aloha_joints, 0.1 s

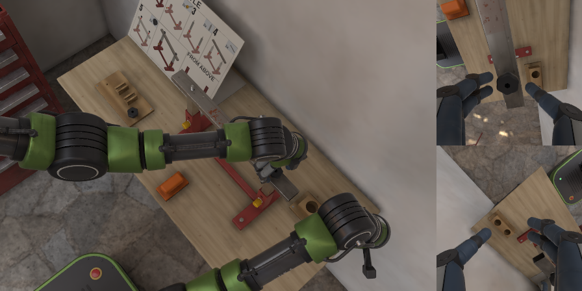R joints 13 27 85 -14 -75 -159, 664 -389 333, 0 0 -100, -82 58 0, 53, tips 0 -36 145, 12 35 147, -12 35 146. L joints -34 48 41 -13 -52 -160, 687 -160 291, -2 0 -100, 95 -31 -2, 48, tips 0 33 145, 12 -32 146, -12 -32 147. Torso joints 837. Base. Camera 299 -334 1270, 30 29 -91, 76 -65 4
[-0.587, 0.844, 0.719, -0.220, -0.908, -2.788, 0.38, 0.000, 0.033, 0.145, 0.012, -0.032, 0.146, -0.012, -0.032, 0.147, 0.235, 0.477, 1.483, -0.250, -1.304, -2.777, 0.42, 0.000, -0.036, 0.145, 0.012, 0.035, 0.147, -0.012, 0.035, 0.146, 0.837, 0.000, 0.000, 0.000]

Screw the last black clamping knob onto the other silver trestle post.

[-0.563, 0.750, 1.000, -0.178, -1.087, -2.861, 0.38, 0.000, 0.033, 0.145, 0.012, -0.032, 0.146, -0.012, -0.032, 0.147, 0.234, 0.476, 1.485, -0.251, -1.305, -2.777, 0.42, 0.000, -0.036, 0.145, 0.012, 0.035, 0.147, -0.012, 0.034, 0.146, 0.837, 0.000, 0.000, 0.000]
